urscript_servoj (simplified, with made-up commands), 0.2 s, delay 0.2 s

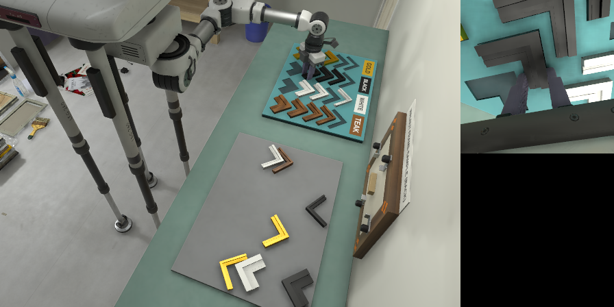R joints -92 94 90 91 86 90 -44, 619 408 29, 0 0 -100, 71 -70 0, 28. Torso joints 600. Base. Camera 721 -730 896, -22 58 -79, 93 36 0
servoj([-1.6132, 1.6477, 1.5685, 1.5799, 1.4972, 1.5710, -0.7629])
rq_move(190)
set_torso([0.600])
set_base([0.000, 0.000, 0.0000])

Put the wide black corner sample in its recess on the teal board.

servoj([-1.6143, 1.6554, 1.5614, 1.5801, 1.4895, 1.5776, -0.7624])
rq_move(156)
